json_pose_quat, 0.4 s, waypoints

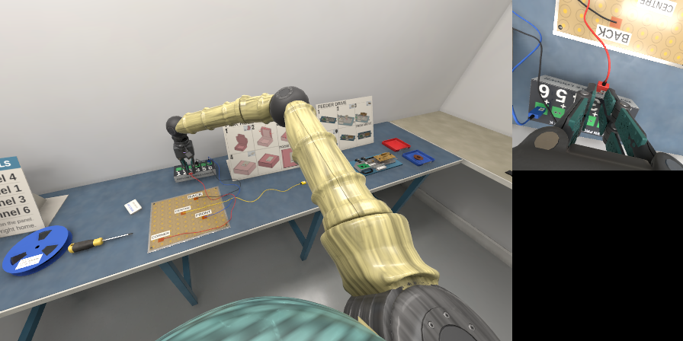R 902 -41 81, 1 0 -100, 14 99 1, 16. Base. Head -25 41. Camera 127 -37 680, 68 -32 -66, -43 -90 0
{"arm": {"position": [0.902, -0.041, 0.081], "rotation": [0.003, 0.071, 0.997, 0.003], "gripper": 0.016}, "base": [0.000, 0.000, 0.000], "head": [-0.444, 0.716]}

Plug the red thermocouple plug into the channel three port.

{"arm": {"position": [0.910, -0.043, 0.073], "gripper": 0.014}}
